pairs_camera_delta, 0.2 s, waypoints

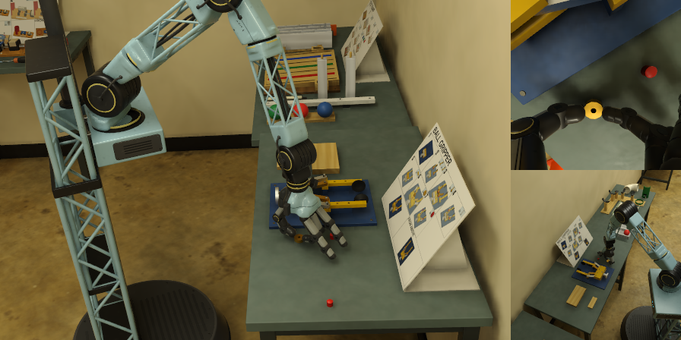R 129 197 1778, 7 85 52, 81 26 -54, 23, tips 0 -27 158, 30 124 157, 0 19 160, -30 122 160. Camera 1113, -7 -85 -52

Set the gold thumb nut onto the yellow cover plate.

position x=-1 y=-12 z=-7 grip=-16 thumb thumb_x=+0 thumb_y=+5 thumb_z=-1 index index_x=+0 index_y=-6 index_z=+6 middle middle_x=+0 middle_y=-3 middle_z=-2 ring ring_x=+0 ring_y=-1 ring_z=+0
